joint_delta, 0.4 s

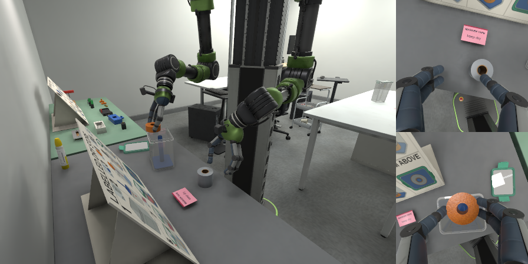R joints -1 -19 124 20 -64 121, 441 -215 174, 28 -23 -93, -64 -77 0, 50, tips 0 -34 145, 12 34 146, -12 33 146. L joints -9 -10 102 44 -79 68, 457 77 93, 39 -12 -91, -31 -95 0, 67, tips 0 43 146, 12 -41 147, -12 -41 147. Torso joints 759. Base. Camera 989 316 457, -79 -48 -39, -51 86 -1

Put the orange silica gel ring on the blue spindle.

R467486502486515529485t500508498i500492499m500493499 L427528480501505510501t500500500 B500500500
